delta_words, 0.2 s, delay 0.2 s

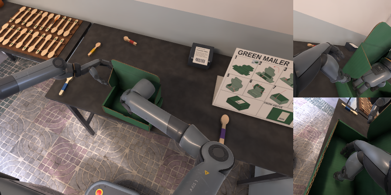R -68 852 400, 16 98 -13, -77 21 61, 65, tips 17 6 123, 27 88 125, 6 87 124, -16 87 121. L -166 746 515, 79 50 -34, -46 14 -88, 57, tips 17 -7 124, 27 -80 125, 6 -80 125, -16 -80 121. Base. Camera 1659, 0 88 47, 100 0 0

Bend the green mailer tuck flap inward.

R right 5 down 12 near 2 tipnear 1 tipright 2 close 1t500500500i500498501m500500500r500500500 L left 2 down 1 away 3 tipaway 0 close 6t500493500i500500500m500499499r500500500 B500500500
